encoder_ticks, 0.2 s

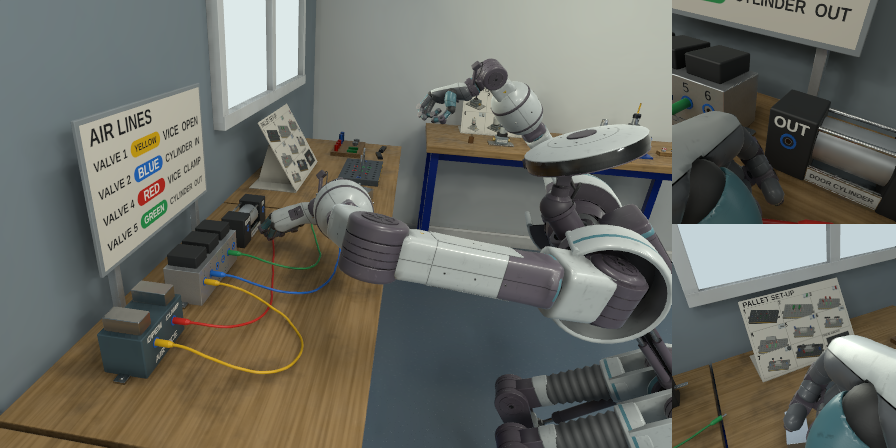R joints 150 95 -63 119 -83 84 -109, 554 -473 332, 32 52 -79, 86 -52 1, 8, tips 24 38 133, 26 78 135, 9 55 93. L joints 141 23 -104 96 -132 73 -37, 927 -60 32, 45 -44 -78, -69 -72 0, 10, tips 24 -37 133, 26 -80 135, 9 -54 93. Torso joints 229. Base. Camera 424 1130 657, 24 -88 -41, -96 -28 5
3755,3134,1334,3403,1101,3005,806,8,24,38,133,26,78,135,9,55,93,3653,2307,865,3136,546,2882,1630,10,24,-37,133,26,-80,135,9,-54,93,229,0,0,2048

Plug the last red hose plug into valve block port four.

3755,3134,1333,3402,1101,3004,805,8,24,38,133,26,78,135,8,55,93,3652,2302,862,3129,547,2883,1634,11,24,-36,133,26,-81,135,9,-55,92,228,0,0,2048
